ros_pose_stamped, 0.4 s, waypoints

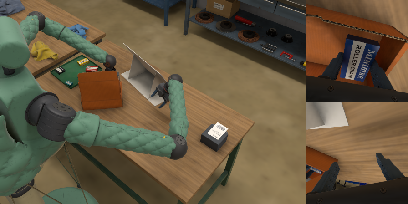R 777 -173 895, -29 42 -86, -19 -91 -38, 80. L 690 151 853, -14 -16 -98, 74 -67 0, 56. Base. Camera -254 -1037 2251, 53 46 -71, 66 -75 1
right_pose: {position: {x: 0.7767, y: -0.1730, z: 0.8950}, orientation: {x: -0.963, y: 0.062, z: 0.163, w: 0.207}}
right_gripper: {position: 0.0799}
left_pose: {position: {x: 0.6904, y: 0.1514, z: 0.8532}, orientation: {x: 0.908, y: 0.405, z: -0.098, w: 0.043}}
left_gripper: {position: 0.0556}
base: {forward: 0.0000, left: 0.0000, turn_left: 0.000}

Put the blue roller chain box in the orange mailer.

right_pose: {position: {x: 0.7767, y: -0.1727, z: 0.8951}, orientation: {x: -0.963, y: 0.062, z: 0.160, w: 0.209}}
left_pose: {position: {x: 0.6882, y: 0.1470, z: 0.8053}, orientation: {x: 0.908, y: 0.405, z: -0.097, w: 0.044}}
left_gripper: {position: 0.0452}
base: {forward: 0.0000, left: -0.0003, turn_left: 0.000}
